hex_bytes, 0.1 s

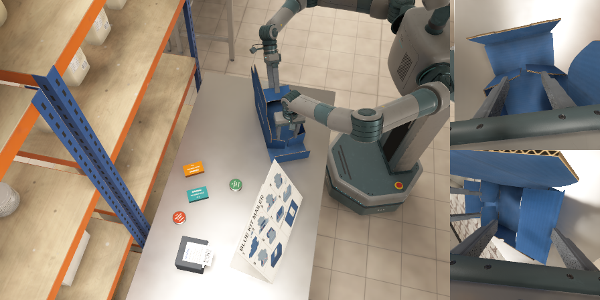R 166 1496 1241, 11 78 -61, -14 62 77, 114. L 208 1532 987, 0 100 0, -99 0 -13, 68. Base. Camera 1626, -4 86 51, 100 5 0

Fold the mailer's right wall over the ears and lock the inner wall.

8018628018227F88001A0800800800800800800771800800800
